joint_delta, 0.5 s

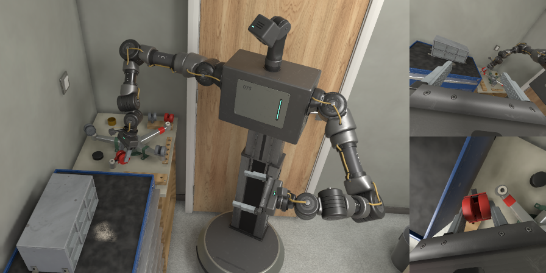R joints 13 93 -55 119 -34 -31 -50, 332 -567 172, 32 -15 -94, -43 -90 0, 48. L joints 45 38 -29 109 -53 21 -104, 518 86 482, 7 -100 -7, -97 -9 23, 110. Torso joints 927. Base. Camera 1289 293 1360, -70 -32 -64, -45 89 4

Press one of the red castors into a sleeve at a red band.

R518472524434433492624490 L499501500500500500500500
